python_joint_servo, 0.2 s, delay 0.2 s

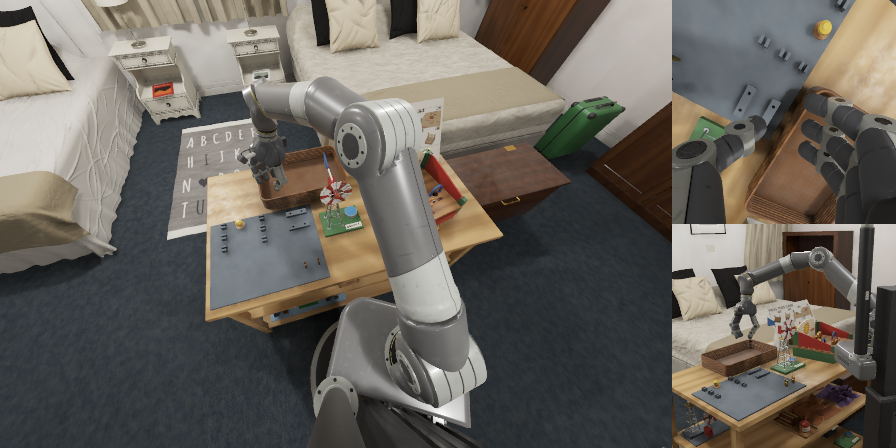R joints -36 44 20 70 -27 78 -29, 483 530 242, -11 13 -99, 52 85 6, 38, tips 0 -32 176, 30 29 178, 0 29 178, -30 29 178. Torso joints 783. Camera 7 173 837, 51 13 -85, 25 -97 0
arm.servo_j([-0.626, 0.768, 0.348, 1.214, -0.466, 1.368, -0.505])
arm.gripper.move(0.038)
arm.move_thumb(0.000, -0.032, 0.176)
arm.move_index(0.030, 0.029, 0.178)
arm.move_middle(0.000, 0.029, 0.178)
arm.move_ring(-0.030, 0.029, 0.178)
torso.move(0.783)

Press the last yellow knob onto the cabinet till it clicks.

arm.servo_j([-0.767, 0.939, 0.331, 1.095, -0.432, 1.263, -0.291])
arm.move_thumb(0.000, -0.032, 0.175)
arm.move_middle(0.000, 0.030, 0.178)
